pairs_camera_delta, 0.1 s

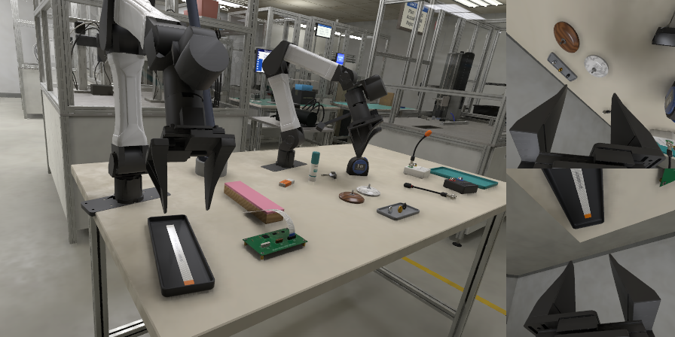R -99 53 485, 13 95 -27, 92 -2 38, 60. L 329 -51 1021, 24 95 -22, 32 14 94, 75. Camera 330, 10 -95 -29

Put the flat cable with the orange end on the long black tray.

R: position x=+0 y=-6 z=+0 rotation rx=+0.2 ry=+0.0 rz=+0.1 | L: position x=+0 y=+0 z=+0
